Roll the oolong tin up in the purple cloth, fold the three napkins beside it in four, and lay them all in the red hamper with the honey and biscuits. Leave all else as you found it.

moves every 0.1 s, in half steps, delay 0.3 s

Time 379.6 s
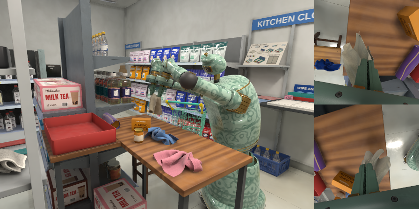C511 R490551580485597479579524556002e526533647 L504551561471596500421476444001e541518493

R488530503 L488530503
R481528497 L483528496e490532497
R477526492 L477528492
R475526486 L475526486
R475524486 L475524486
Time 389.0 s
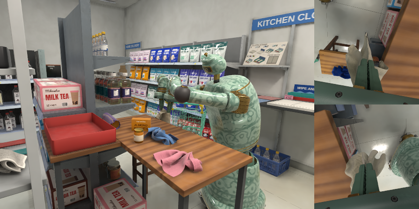C511 R508581597497599488582509557002e533554666 L521582578483598510418491443001e534537500

R479506485499500503500 L480506487497500503500
R476504482498500505500 L476504482
R473502481 L474504478499500503500
R472502479497500503500 L472504479499500503500
R470502478497500503500 L470502480498500505500
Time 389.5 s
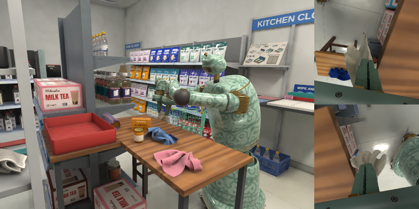C511 R504585595497599487582510557002e532556664 L517586575482598508418490443001e534540498

R472502479497500503500 L472500479
R473500481 L472500479499500503500
R473500481499500503500 L473500481
R473500481 L473500481498500501500
R472500479499500503500 L473500481499500503500
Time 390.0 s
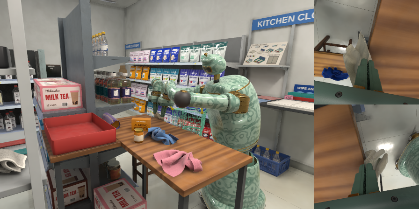C511 R496587589495599485582513556002e529557658 L509587570479598507419487443001e534542495

R472500479 L472500479499500503500
R472498479499500503500 L472500479
R473498481 L473500481499500503500e502514493
R471500481500500504500 L473500481
R472500479 L472500479
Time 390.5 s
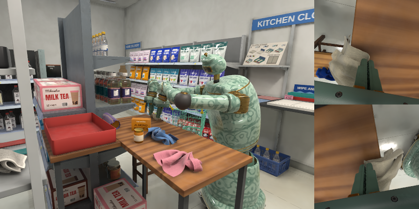C511 R487587583493599484581514556002e525556650 L501587563478597506419485444001e535544491

R473500481499502503500 L472500479498500501500
R473500481 L475500480
R476500482499500503500 L476500482499500503500
R476500482 L476500482
R476500482500500500500 L476500484500500500500
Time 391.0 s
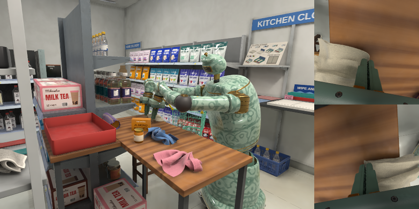C511 R480587578492598484581516556002e524555644 L494588559477597505419484444001e535547490

R476502484 L478502483
R477502485500500500500 L479502485
R478502483502500499500 L479502485502500499500
R478502483 L479502485
R479504485 L480504482502500499500
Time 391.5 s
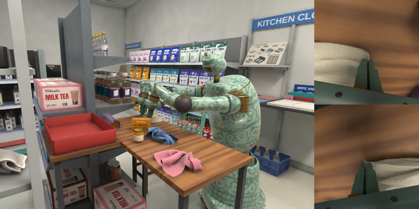C511 R473588573492598484581516556002e522553637 L487588554477597505419484444001e535548489

R480504487500500500500 L481504484
R479502485 L480504487501500497500
R481502486502500499500 L481504486
R488502492 L490502491
hold
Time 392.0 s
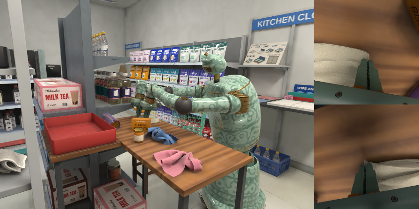C511 R467589569493599485581514556002e520551626 L480590549478597506419485444001e535550489

hold
hold
R500504500 L499502498
R497506499 L497506499
R497506497 L497506499
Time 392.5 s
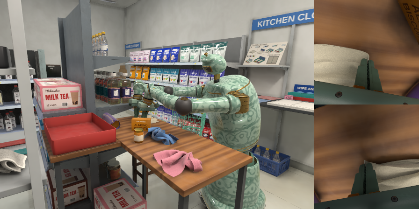C511 R464590567494599485581514556002e520550623 L478590548479598507419486444001e535551489

R499504498500500500510 L499504498500500500510
R502502499500500500507 L502500499500500500507
hold
hold
R502496499500500500508 L500498500500500500509
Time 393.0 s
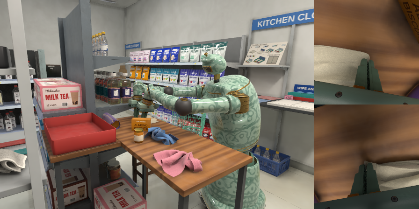C511 R464591567494599485581514557012e520551622 L477592547479598507419486444007e535551489

L500498500
hold
hold
hold
hold
